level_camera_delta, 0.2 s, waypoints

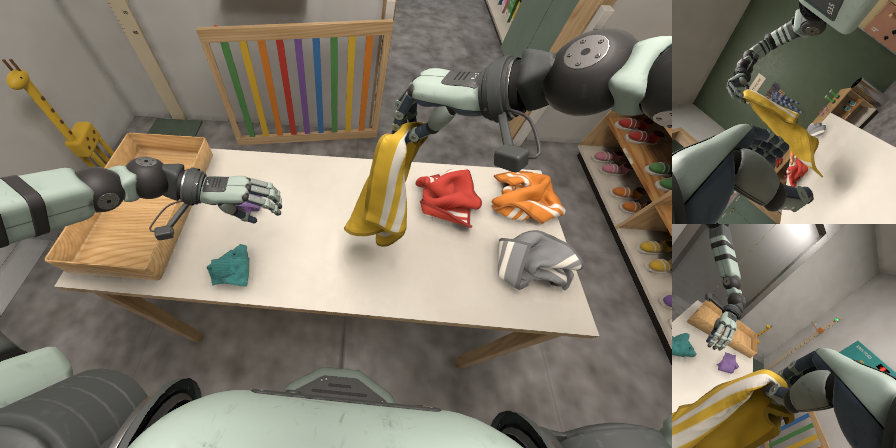R 99 294 335, -28 94 19, -77 -34 54, 0, tips 20 34 104, 19 49 107, 3 44 105, -11 39 102. L -138 481 320, 57 82 0, -82 57 2, 52, tips 13 -7 104, 18 -72 105, 3 -72 105, -11 -72 102. Base. Head 5 58. Camera 686, 0 85 53, 100 0 0

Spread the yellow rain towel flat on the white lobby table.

R500501499500500500500t497529484i497479491m501492496r500501500 L500501500500500500501t500500500i500500500m500500500r500500500 B500501500
